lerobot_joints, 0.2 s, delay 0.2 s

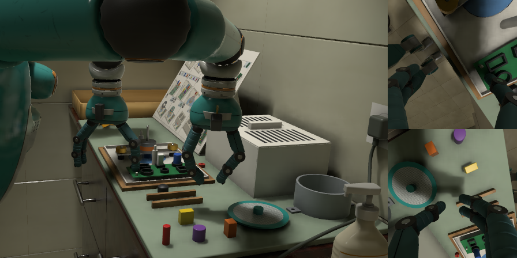R joints 90 81 -71 116 95 -82 -104, 440 -269 82, -1 2 -100, -94 35 2, 22, tips 0 -20 145, 12 19 147, -12 19 147. L joints 104 25 -80 118 -97 85 81, 292 -57 44, 1 -2 -100, 82 -57 2, 110, tips 0 64 145, 12 -63 147, -12 -63 147. Torso joints 436. Base. Camera 128 -963 362, 36 90 -25, 93 -35 6
{"right_j1.pos": 90.4, "right_j2.pos": 81.4, "right_j3.pos": -71.2, "right_j4.pos": 115.7, "right_j5.pos": 94.7, "right_j6.pos": -81.8, "right_j7.pos": -104.5, "right_grip.pos": 17, "right_thumb_x.pos": 0.0, "right_thumb_y.pos": -19.9, "right_thumb_z.pos": 145.4, "right_index_x.pos": 11.5, "right_index_y.pos": 18.7, "right_index_z.pos": 146.7, "right_middle_x.pos": -11.5, "right_middle_y.pos": 18.8, "right_middle_z.pos": 146.6, "left_j1.pos": 104.1, "left_j2.pos": 25.5, "left_j3.pos": -79.8, "left_j4.pos": 118.4, "left_j5.pos": -97.0, "left_j6.pos": 85.0, "left_j7.pos": 80.6, "left_grip.pos": 87, "left_thumb_x.pos": 0.0, "left_thumb_y.pos": 64.0, "left_thumb_z.pos": 145.2, "left_index_x.pos": 11.5, "left_index_y.pos": -62.8, "left_index_z.pos": 146.9, "left_middle_x.pos": -11.5, "left_middle_y.pos": -62.9, "left_middle_z.pos": 146.7, "t1.pos": 436.3, "forward.pos": 0.0, "left.pos": 0.0, "turn_left.pos": 0.0}

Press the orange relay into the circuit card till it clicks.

{"right_j1.pos": 83.8, "right_j2.pos": 91.2, "right_j3.pos": -70.3, "right_j4.pos": 112.2, "right_j5.pos": 95.1, "right_j6.pos": -78.2, "right_j7.pos": -137.1, "right_grip.pos": 18, "right_thumb_x.pos": 0.0, "right_thumb_y.pos": -20.3, "right_thumb_z.pos": 145.3, "right_index_x.pos": 11.5, "right_index_y.pos": 19.1, "right_index_z.pos": 146.8, "right_middle_x.pos": -11.5, "right_middle_y.pos": 19.6, "right_middle_z.pos": 146.6, "left_j1.pos": 103.8, "left_j2.pos": 25.3, "left_j3.pos": -80.0, "left_j4.pos": 117.7, "left_j5.pos": -96.3, "left_j6.pos": 85.1, "left_j7.pos": 79.9, "left_grip.pos": 85, "left_thumb_x.pos": 0.0, "left_thumb_y.pos": 60.7, "left_thumb_z.pos": 145.9, "left_index_x.pos": 11.5, "left_index_y.pos": -63.2, "left_index_z.pos": 146.8, "left_middle_x.pos": -11.5, "left_middle_y.pos": -63.3, "left_middle_z.pos": 146.6, "t1.pos": 436.2, "forward.pos": 0.0, "left.pos": 0.0, "turn_left.pos": 0.0}
